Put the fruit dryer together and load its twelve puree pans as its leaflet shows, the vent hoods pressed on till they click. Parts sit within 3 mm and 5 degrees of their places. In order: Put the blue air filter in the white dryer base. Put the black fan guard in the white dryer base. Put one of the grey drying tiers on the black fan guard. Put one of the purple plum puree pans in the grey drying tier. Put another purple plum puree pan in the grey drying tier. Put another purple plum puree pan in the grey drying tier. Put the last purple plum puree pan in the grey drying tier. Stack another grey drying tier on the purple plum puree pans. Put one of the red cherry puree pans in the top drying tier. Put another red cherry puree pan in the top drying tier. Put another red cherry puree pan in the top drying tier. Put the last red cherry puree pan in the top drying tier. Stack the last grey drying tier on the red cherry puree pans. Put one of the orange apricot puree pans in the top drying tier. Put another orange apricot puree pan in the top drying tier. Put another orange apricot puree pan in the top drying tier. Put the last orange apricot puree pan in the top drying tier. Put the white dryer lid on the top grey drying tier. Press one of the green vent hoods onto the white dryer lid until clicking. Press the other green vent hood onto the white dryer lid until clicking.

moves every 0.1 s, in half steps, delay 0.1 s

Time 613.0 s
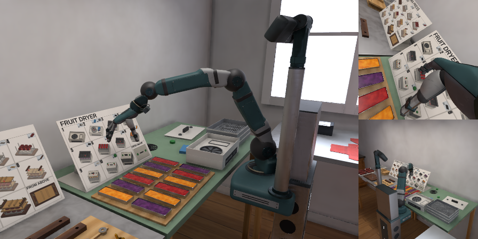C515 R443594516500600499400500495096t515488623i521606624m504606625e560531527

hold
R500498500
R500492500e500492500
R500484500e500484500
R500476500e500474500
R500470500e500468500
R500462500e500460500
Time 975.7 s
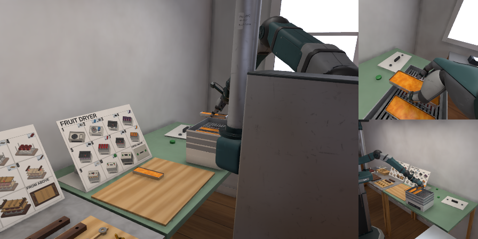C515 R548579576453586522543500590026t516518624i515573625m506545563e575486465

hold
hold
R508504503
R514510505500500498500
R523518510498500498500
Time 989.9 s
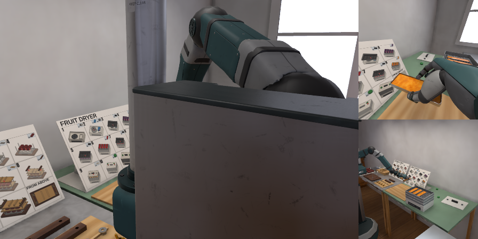C515 R480587512444577531534486593026t515518624i516574625m506544563e519488413

R510452497503498494500
R506468499
R502484498
hold
R500498498502500500500
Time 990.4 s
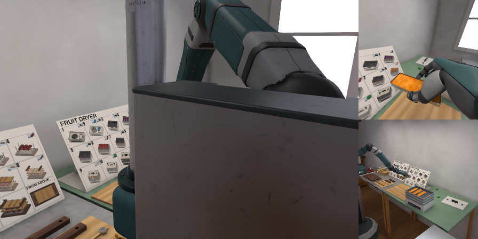C515 R482578511446578532532484593026t516518624i516574625m506545563e521479409

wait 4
R500500500
hold
hold
hold
B502500500
B509500499
B519500498
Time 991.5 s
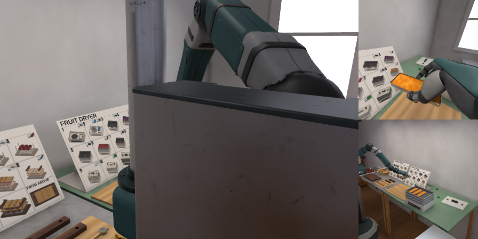C515 R482578511446578533532483593026t516518624i516574625m506545563e521480409

B530500496
B539500495
B548500494
B555500494
B562499493
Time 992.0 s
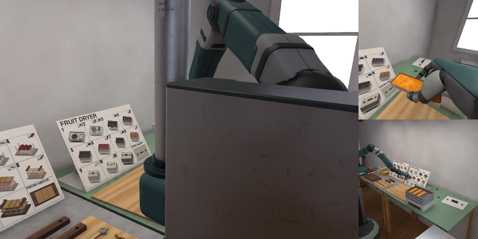C515 R494578524446578533533483593026t516518624i516574625m506545563e532480422

B567499492
B571499492
B573500494
B574499493
B573499492
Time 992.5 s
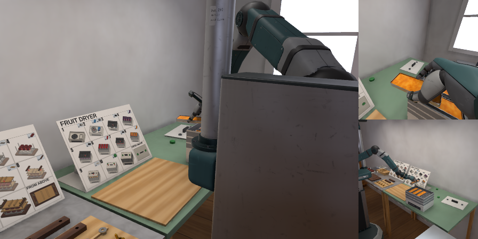C515 R518578550447578535536483592026t516518624i516574625m506545563e555480449

B570499492
B566500495
B560500495
B553500494
B545500494
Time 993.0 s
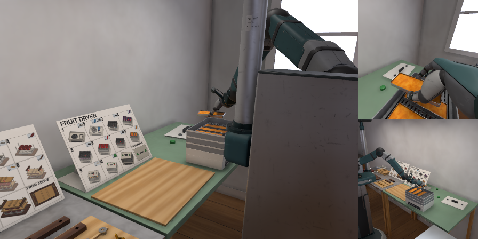C515 R547578580448578536538483591026t516518624i516574625m506545563e579480476

B536500496
B526500497
B516500498
hold
hold
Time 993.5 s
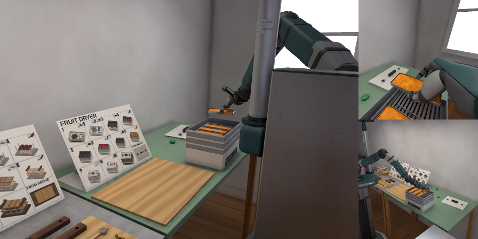C515 R561578594449578537539483591026t516518624i516574625m506545563e592480489

hold
hold
hold
R502510498t501517497
R502520496
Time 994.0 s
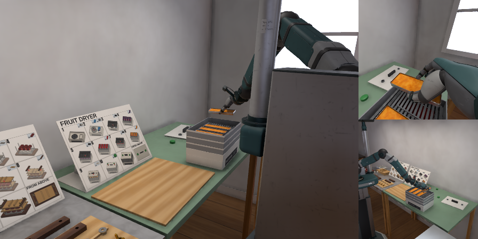C515 R561578594449578537539483590026t516518624i516574625m506545563e592480489

R502526496502500500500
R502522496
R502512496
hold
hold
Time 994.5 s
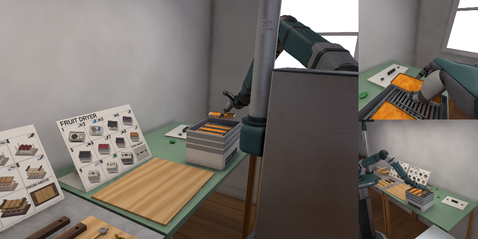C515 R562583593449577537539482590026t516518624i516574625m506545563e592483490

hold
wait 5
R500508500
R500518498
R500528498502500502500
R500534498
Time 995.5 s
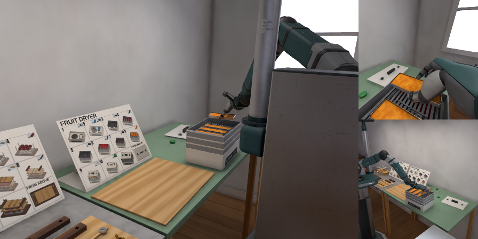C515 R562585593449577537539482590026t516518624i516574625m506545563e592484491

R500536498
R500532500
R500526500
R502520500
R502516498
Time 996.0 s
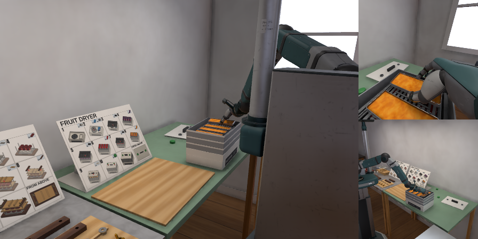C515 R562593593448577538540482590026t516518624i516574625m506545563e591490494

R502510500
R500504500
R500500500500500500500
R500500498
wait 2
Rt500509499i500491499
Rt499500500i500499500
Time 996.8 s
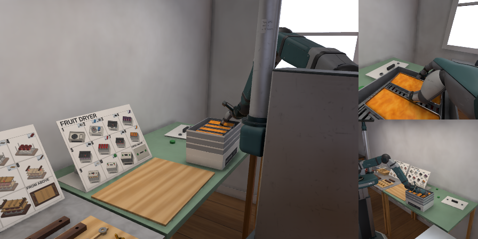C515 R562596593448576538540482590026t516518624i516574625m506545563e591492494

Rt500498500i500502500
Rt500496500i501504500
Rt500494500i501505500m500499503
Ri500505500m500499506
Rt499493500i499503500
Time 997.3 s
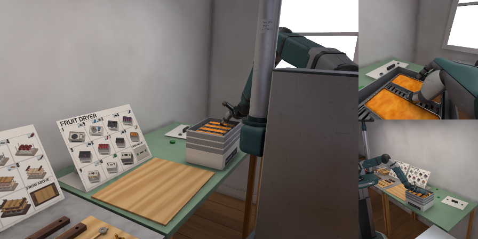C515 R562596593448576538540482590030t516516624i516578626m506545563e591492494

Ri499503500m500500506
Rt499492500i499504500m500500506
Rt499491500
hold
Rt499490500i499505500
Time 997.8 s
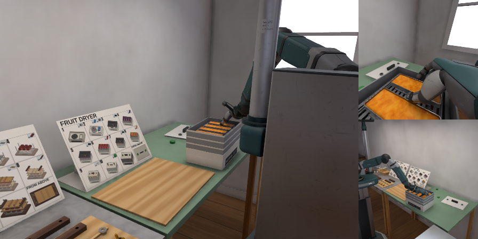C515 R562596593448576538539482590030t516516624i515579626m506544572e591492494

Rt499489500
Ri500506499
Rt499488499
Rt499487499
Ri499508500
Rt499486500
R500498498t499486500
R500490498t499485500i499508501
R502474498i499508500
R502454498t499486499i499508500
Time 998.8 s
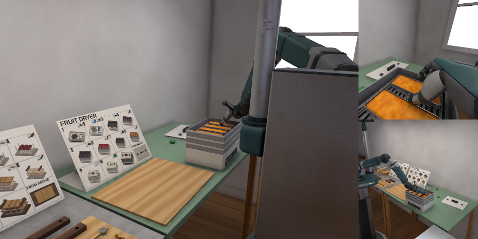C515 R562594593448577538539482590033t515514624i515580625m506544574e591491494

R502442498
R500442498t499494499i500498500
R500452500t501506500i501494500
R500466502t501511501i501494500
R500480500t501510501
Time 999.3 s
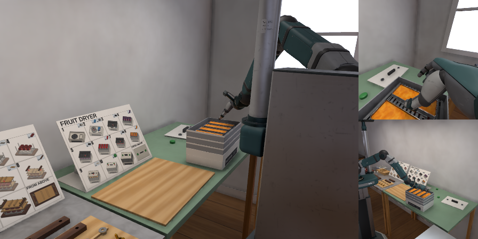C515 R562582592448576538540482590047t514502623i515584625m506544574e592482490

R500490500
Rt500503500
hold
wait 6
Rt500499500i500501500m500499501
Rt500494501i502507501m499500512
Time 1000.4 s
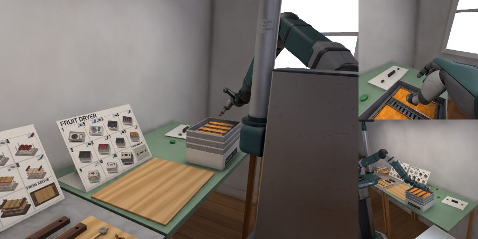C515 R562580593448577538540482590035t515513624i515581625m506544574e592480489

Rt500485501i504513501m498514535
Rt500479499i507520499m499544547
Rt500482498i506514499m501558537
Ri504509499m502543515
Ri502505499m502525502
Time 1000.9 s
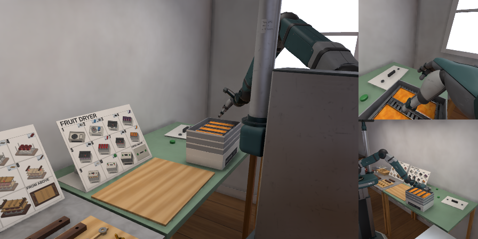C515 R562580593448577538540482590083t515492624i522601625m505581624e592480489

hold
Rm500506500
B502500501
B507500505
B515500512
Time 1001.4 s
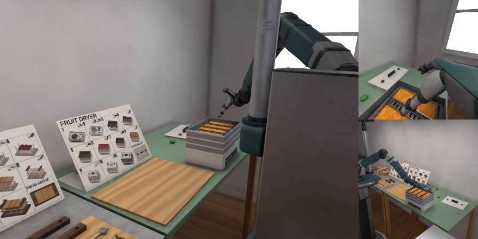C515 R562579593448577538539482590096t515488623i524606624m507606625e592480489

B524500520
B532501527
R500500502 B540501533
R498500500 B547502538
B553502542
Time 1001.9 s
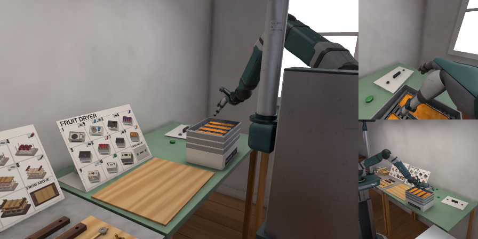C515 R556579599445576534533482593096t515488623i524606624m506606625e594480499

B559502547
R498500500 B565503551
B569504556
B572504559
B573504558
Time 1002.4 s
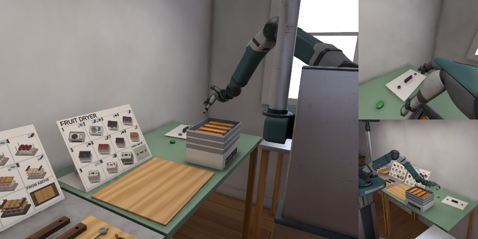C515 R539579615440576523514482597096t515488623i524606624m506606625e596480521

B575504560
B576504561
B576504561
B574504561
B572504559
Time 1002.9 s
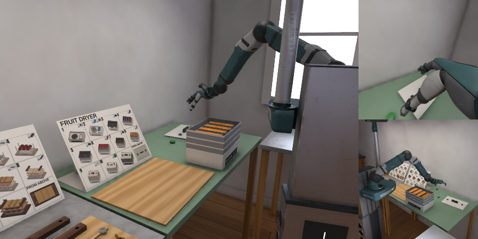C515 R518579629436576509493482598096t515488623i524606624m506606625e594480549

B568504555
B564504551
B559503547
B553503541
B547502536
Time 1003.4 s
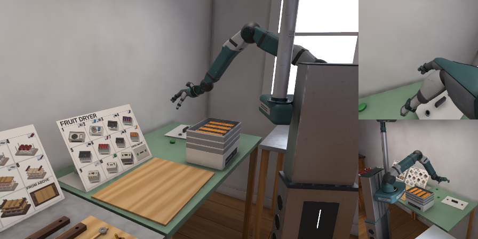C515 R496579637436576497474482595096t515488623i524606624m506606625e586480573

R500500498 B539502531
B532501524
B523501518
R502498500 B515501511
B507501507
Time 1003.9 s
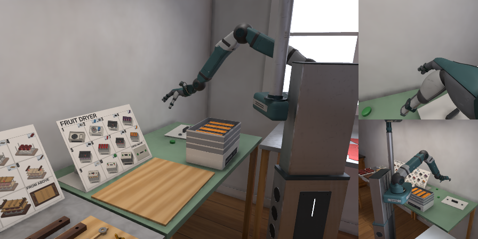C515 R486580640436577491466482592096t515488623i524606624m506606625e580480586

hold
hold
R505506507504498496500t500504501i500496501m500495500 B500500500
R511514515507496489500t500511501i500488501m500488500
R517526528514492481500t500515501i500487501
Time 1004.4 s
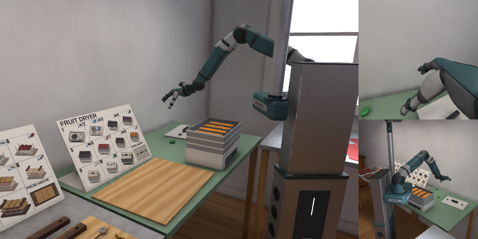C515 R486581641438578492464481591096t515491624i524603625m506603625e579480588

R524534538521488474500t500513500i500489500m500488500
R535546550525482464500t500511500i500489500m500488500
R543556558528478458500t500512500i500489500m500488500
R550562563528474454500t500506500i500489500m500488500
R552566563529470452500t500504500i500496500m500495500
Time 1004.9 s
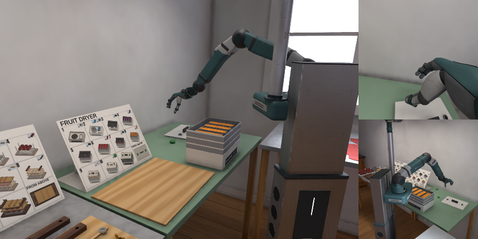C515 R493590652459591500448476582061t515509624i523584626m506585626e580486593

R552566561527468452500t500503500i500497500m500496500
R555566559526466454500t500503500
R553562555522468458500t500501500
R551558551520470462500t501506499i500495499m500496499
R542548540515472467500t500503500i500498500m500498500
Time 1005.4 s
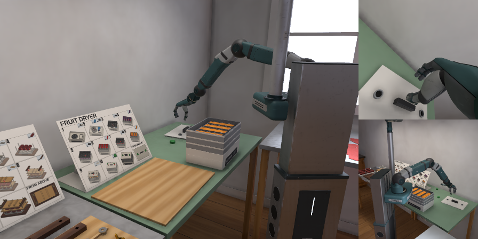C515 R509609669498598518418488556049t515514624i523578626m506578626e581498602

R537538534512478475500t500501500i500501500m500501500
R526526523508484483500i500502500m500502500
R519518516505490488500
Rt500499500
R504502502
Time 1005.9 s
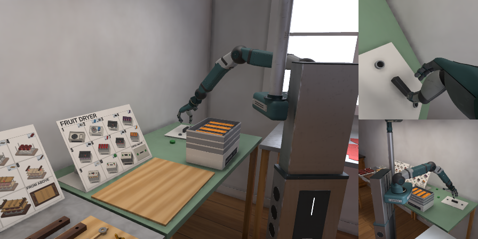C515 R516617675512596527409500542046t515516624i523577625m506578625e583506606

R500500500500500500500
hold
hold
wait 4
R500510500
R502522500
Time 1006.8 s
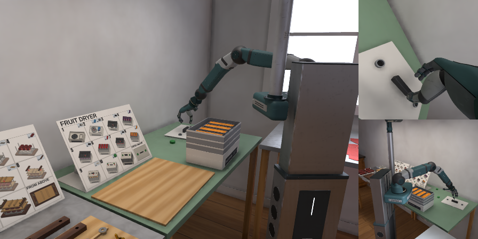C515 R516617676512596527409500541046t515516624i523577625m506578625e583506606

R502536498
R500542498
R500540498
R500532500
R500522500
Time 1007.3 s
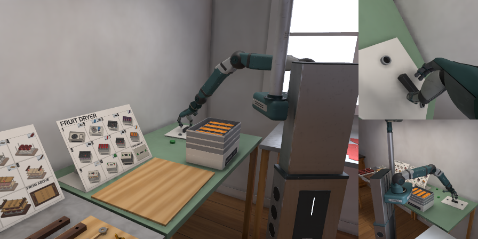C515 R516626675512596527409500541046t515516624i523577625m506578625e582513607

R500516500
hold
hold
hold
Rt500505500i500495500m500495500
hold
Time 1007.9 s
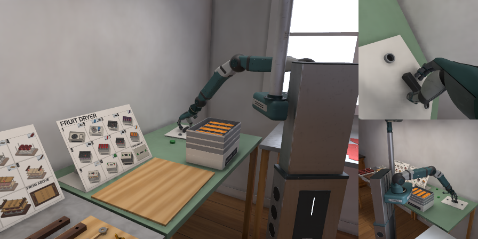C515 R516629675512596527409500541046t515516624i523577625m506578625e582517607

Rt500505500i500495500m500495500
Rt500504500i500495500m500495500
Rt500504500i500496500m500495500
Rt500504500i500496500m500495500
Rt500504500i500496500m500495500
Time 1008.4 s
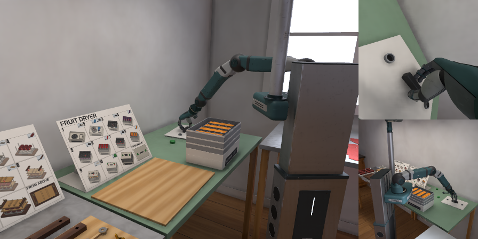C515 R516629675512596527409500541032t515523624i523570625m506570625e582517607

Rt500504500i500496500m500495500
Rt500504500i500496500m500495500
Rt500505500i500495500m500495500
Rt500505500i500495500m500495500
Rt500505500i500495500m500495500
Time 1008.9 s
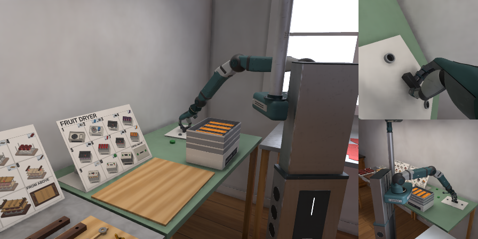C515 R516629675512596527409500541021t515528624i523564625m506563625e582517607

Rt500505500i500495500m500498500
Rt499500500i500497500m500501500
Rt501511496i499495498m500494497
Rt502522492i498490496m499488495
Rt503531487i497486494m499484493
Rt503529487i498486494
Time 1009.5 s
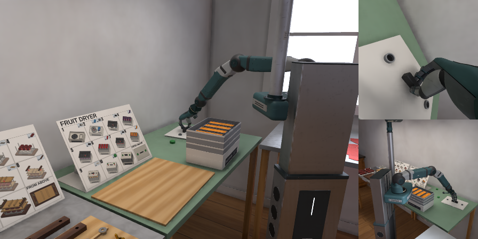C515 R516629675512596527409500541010t515533624i523559625m506559625e582517607

Rt503530487i498485494
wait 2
R500492500
R500482500
R500466500
R502450496
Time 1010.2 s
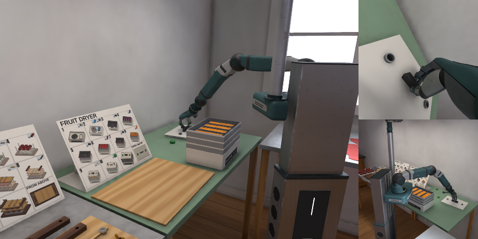C515 R516627675512596527409500541010t515534624i524559625m507559625e582515607

R507432493
R511422487
R525416474
R536414461
R545412452
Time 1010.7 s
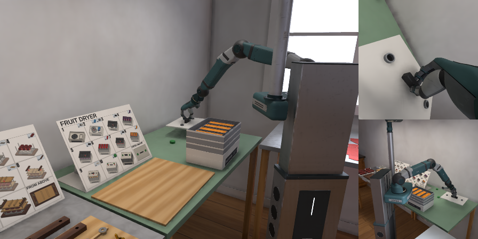C515 R520610672512595527409499541010t515534624i524559625m507559625e584498605

R547412448498502500500
R547414450
R545412454
R540416458
R536422463496502500500
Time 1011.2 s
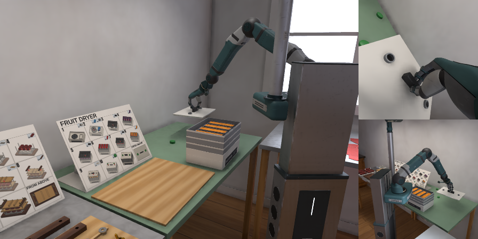C515 R531588659511596527409499542010t515534624i524559625m507559625e592473596

R533438465t504529487m498484492
R533452467
R531466469
R527478472
R520488480
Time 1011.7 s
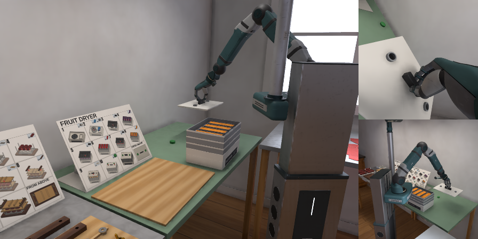C515 R539576651512596525410500543010t516534624i524559625m505558625e601458587

R513492485
hold
hold
R502498500
hold
hold
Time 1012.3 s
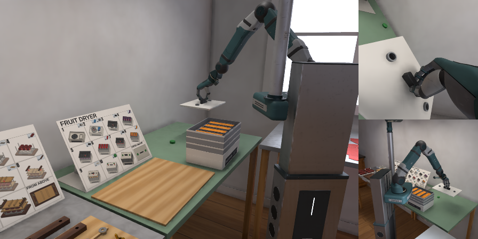C515 R542574648512596525410500543010t516534624i524559625m505558625e603456585

hold
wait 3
Rt502529487m500486493 B497500500
B490500499
B479500498
B467500498
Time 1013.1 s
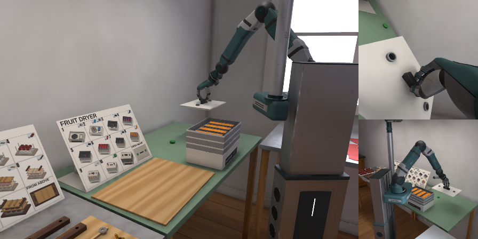C515 R542575646512596525410500543010t516534624i524559625m505558625e603456584

R501496494500500500500 B455500497
B446500496
B439500495
B434500495
B431500494
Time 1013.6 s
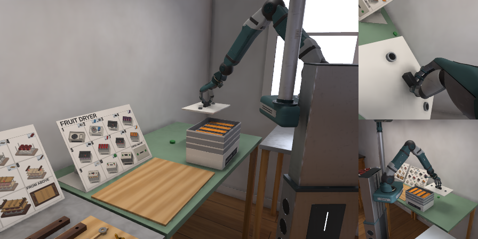C515 R544575622513596524410500544010t516534624i524559625m505558625e605456561

B429500494
Rt501529487 B430500493
B433501494
B439501494
B445500496
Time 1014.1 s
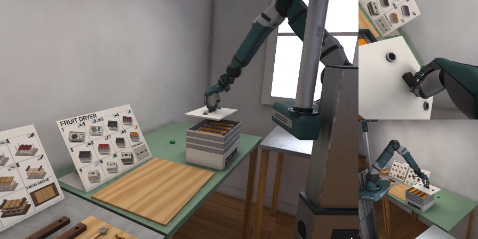C515 R548574589513596524411500546010t516534624i524559625m505558625e607456527

B454500498
B464500498
B475500498
B487500499
hold
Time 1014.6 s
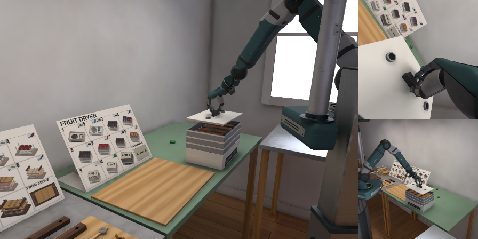C515 R549574570513596524412500547010t516534624i524559625m505558625e608456505

hold
hold
hold
R500500504
R500504516502500500500
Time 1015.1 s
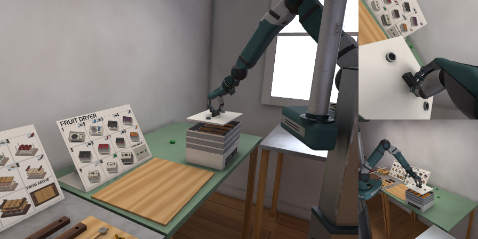C515 R549575570513596524412500547010t516534624i524559625m505558625e608456504

R499510532502500498500
R498512540504500498500
R498514542504500498500
R498512538504500498500
R501508530
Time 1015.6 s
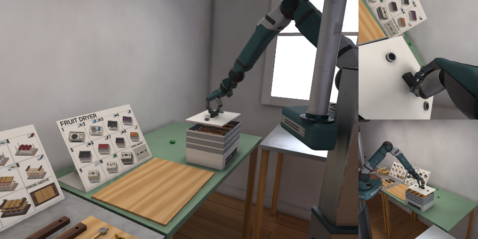C515 R549578579515595527412500547010t516534624i524559625m505558625e606460509

R502504520502500498500
R501500510t500529487i497484493m500485492
hold
hold
hold
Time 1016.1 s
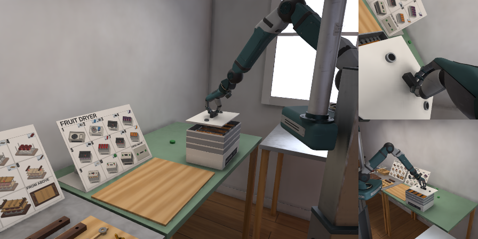C515 R549579583515595528412501547010t515534624i523559625m505558625e605463512

hold
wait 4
R501500492
R502502484
R502506474500498502500
R503508470
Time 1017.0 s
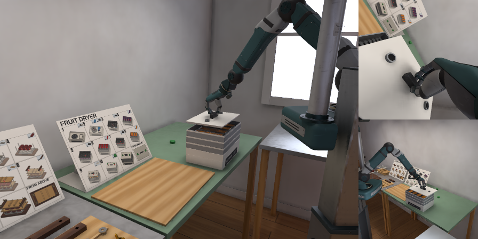C515 R549580581515595527412501547010t515534624i523558625m505558625e605462511

R503508468
R503506472
R502504476498498500500
R502504480
R502504484
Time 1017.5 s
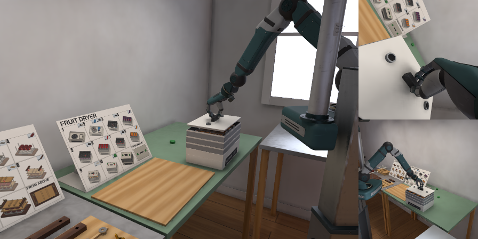C515 R549582574514595527411500546010t515534624i523558625m505558625e605461509

R501502488
hold
hold
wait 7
R500504500502500502500
R500510500
